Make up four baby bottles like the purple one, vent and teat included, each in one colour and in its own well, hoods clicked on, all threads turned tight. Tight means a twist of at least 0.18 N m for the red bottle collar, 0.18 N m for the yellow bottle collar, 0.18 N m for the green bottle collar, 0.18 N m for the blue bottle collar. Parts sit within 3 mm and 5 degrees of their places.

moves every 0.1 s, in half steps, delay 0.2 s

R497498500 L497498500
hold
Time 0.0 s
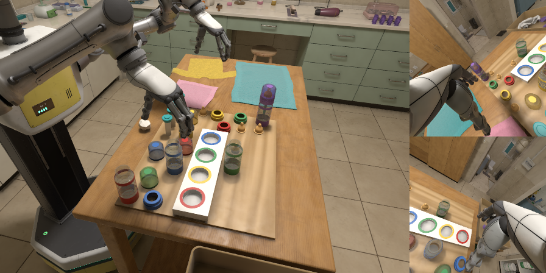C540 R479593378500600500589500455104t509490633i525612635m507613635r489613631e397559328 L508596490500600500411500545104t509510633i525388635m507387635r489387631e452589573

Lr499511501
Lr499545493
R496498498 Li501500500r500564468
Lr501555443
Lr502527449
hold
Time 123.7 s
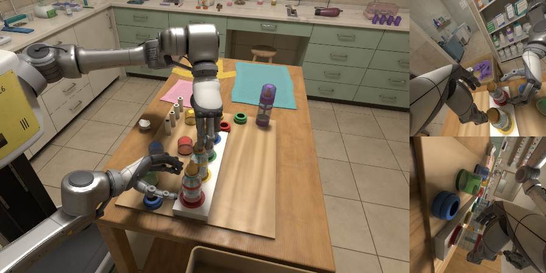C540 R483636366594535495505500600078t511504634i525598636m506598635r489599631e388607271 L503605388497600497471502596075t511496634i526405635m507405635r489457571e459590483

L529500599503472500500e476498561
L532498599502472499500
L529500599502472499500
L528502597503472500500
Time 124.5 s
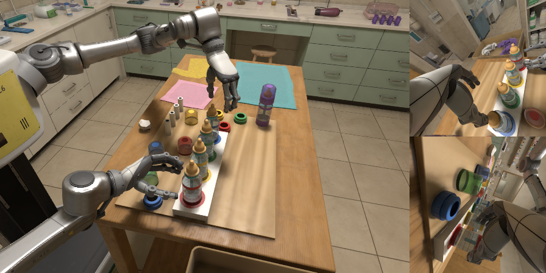C540 R483636366594534496505500600078t511504634i525598636m506598635r489599631e388607271 L515607427499600499436500577075t511495634i526404635m507404635r489457571e446589511

L516586552502486499500
L513588549502484499500e478530527
L513586549502484499500e477528525
L513582549502486499500e479530521
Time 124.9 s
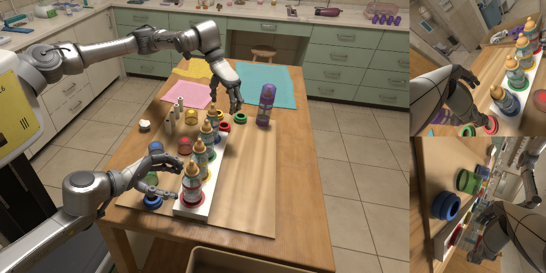C540 R483636366594534495505500600078t511504634i525598636m506598635r489599631e388607271 L520623440499600499427500568075t511495634i526404635m507404635r489457571e440595518

L510570542502488499500e488524513
L506552529500490500500
L502524514
L498504504
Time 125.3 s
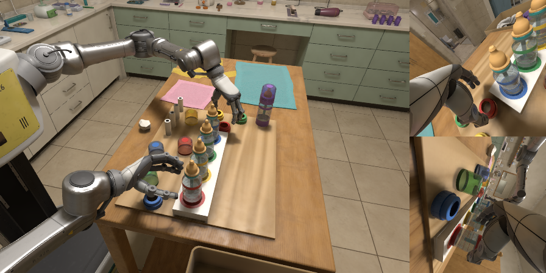C540 R483636366594534495505500600078t511504634i525598636m506598635r489599631e388608271 L523640450500600500420500560075t511495634i526404635m507404635r489457571e436600523

L497498500502500499500
hold
L497498497
hold
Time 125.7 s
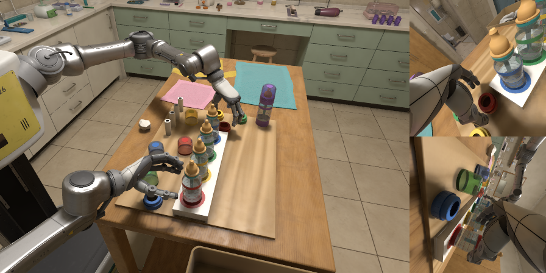C540 R483636366594534495505500600078t511504634i525598636m506598635r489599631e388607270 L523642451500600500420500559075t511495634i526404635m507404635r489457571e436600523

hold
R497498497 L497496497
L496496495
hold
hold
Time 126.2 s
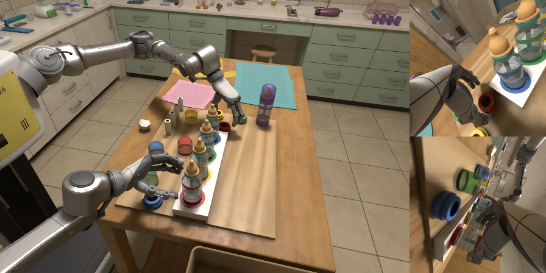C540 R483636365594534495505500600078t511504634i525598636m506598635r489599631e388607270 L523642450500600500420500559075t511495634i526404635m507404635r489457571e436600523

L497496500
hold
R506500498t500503500i500498500m500497500r500497500 L497504500t500497500i500505500m500503500
R520504496t501505500i500496500m500495500r500495500 L497520500t501495500i500506500m500505500
R533510495i500496500m500495500r500495500 L498532501i500506500
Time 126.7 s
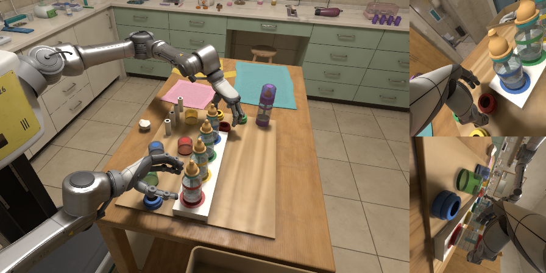C540 R484636365594534495505500600077t511504634i525598636m506598635r489598631e388608271 L523642450500600500420500559074t511494634i526404635m507404635r489457571e436600523

R537512497t501504500i500496500m500495500r500495500 L498536501t501496500i500506500m500505500
R533512498t501504500i500496500m500495500r500495500 L497532500t501496500i500505500m500505500
R524508498t501504500i500495500m500495500r500495500 L496522498t501496500i500505500m500505500
R513504497t501504500i500495500m500495500r500495500 L496512498t501496500i500505500m500505500
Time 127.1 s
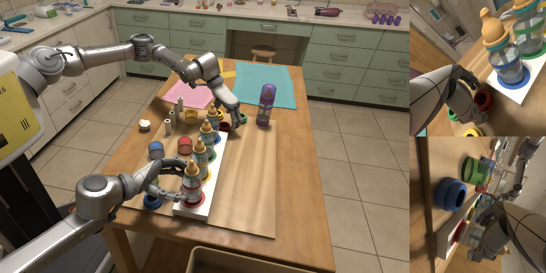C540 R491639365594534495505500600066t512510634i525593636m506591635r489592631e391610273 L523650451500600500420500559061t512489634i526412635m507411635r489457571e435604523

R503500497t501504500i500495500m500495500r500495500 L496504498t501496500i500505500m500505500
Rt501504500i500495500m500495500r500495500 L499500498t501496500i500505500m500505500
Rt501504500i500495500m500495500r500495500 Lt501496500i500504500m500505500
Rt501504500i500495500m500495500r500495500 Lt500501500i500499500m500505500
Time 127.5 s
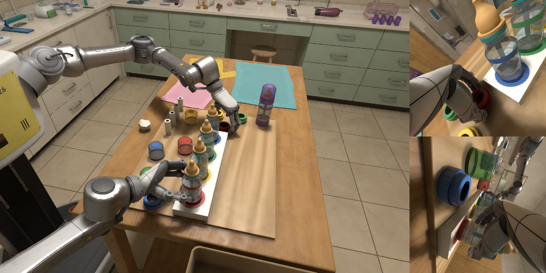C540 R493640364594534495505500600054t513515634i524586636m506585635r489585631e392611274 L523652451500600500420500559051t513485634i526418635m507417635r489457571e435605523

Rt501504500i500495500m500498500r500495500 Lm500505500
Rt500499500i500495500m500501500r500499500 Lt500492500i500503500m500503499r500500499
Rt500502500i500499500m500499500 Lt501481498i499508499m499506498r500500497
Rt501512499i500495499m500496499r500498500 L496486498t502473495i499512498m499509496
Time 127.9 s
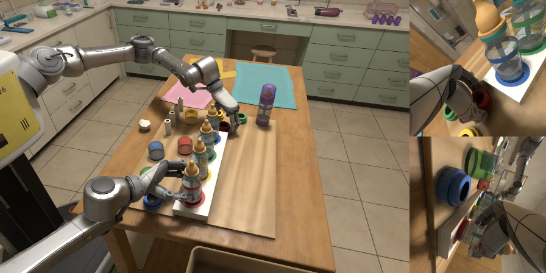C540 R493640365594534495505500600050t513516634i525582636m506583636r489582631e392611274 L523652451500600500420500559051t513486634i526418635m507420636r489457571e435605523

Rt502522496i499491498m500493498 L496462495t502476495r500500497
Rt502525495i499488497m500493498r500496499 L494434490500496500500t502476495i499513498m500512497r500500497
Rt502523496i499488498r500496499 L490412479500492500500t501477496r500500497
Rt502524495i499487497m500491498 L488398474500492500500t501477496r500500497
